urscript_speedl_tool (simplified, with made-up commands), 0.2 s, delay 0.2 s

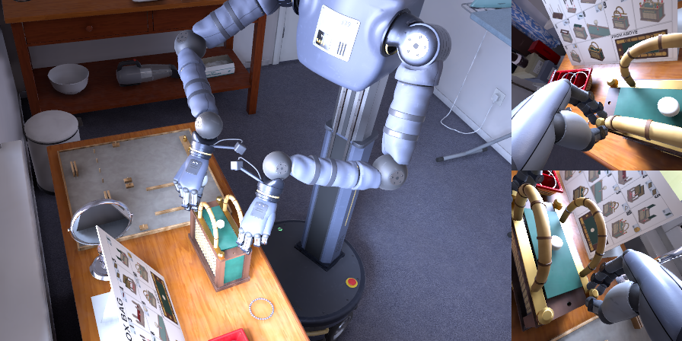R -71 1056 1028, 0 100 0, -37 0 -93, 8, tips 15 35 124, 24 58 125, 6 59 124, -10 42 57, -22 41 51. L 77 1056 896, 0 100 0, 40 0 92, 7, tips 15 -36 124, 25 -59 125, 6 -59 125, -10 -42 56, -22 -41 51. Base. Camera 1202, 6 67 74, 100 -9 0

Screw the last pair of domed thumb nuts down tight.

right: speedl(in_tool([0.001, -0.001, -0.001, 0.00, 0.00, 0.10]), a=5)
right: rq_move(255)
right: set_thumb([0.000, 0.006, -0.003])
right: set_index([0.000, 0.000, 0.000])
right: set_middle([0.000, 0.000, 0.000])
right: set_ring([0.000, 0.000, 0.000])
right: set_little([0.000, 0.000, 0.000])
left: speedl(in_tool([-0.001, 0.001, 0.004, 0.00, -0.01, 1.12]), a=5)
left: rq_move(255)
left: set_thumb([0.000, 0.000, 0.000])
left: set_index([0.000, 0.000, 0.000])
left: set_middle([0.000, 0.000, 0.000])
left: set_ring([0.000, 0.000, 0.000])
left: set_little([0.000, 0.000, 0.000])
set_base([0.000, 0.000, 0.00])
